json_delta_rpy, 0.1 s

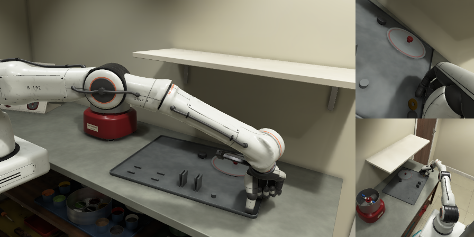R 539 -624 803, 0 0 -100, 99 10 0, 19, tips 24 38 155, 24 95 157, 9 62 105, -14 57 94, -30 56 84. Base. Camera -279 -826 1355, 81 49 -32, 54 -84 5

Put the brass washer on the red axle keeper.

{"arm": {"grip": 0.13, "thumb": {"thumb_x": 0.5, "thumb_y": 1.9, "thumb_z": 0.0}, "index": {"index_x": 0.7, "index_y": -2.4, "index_z": -0.1}}}
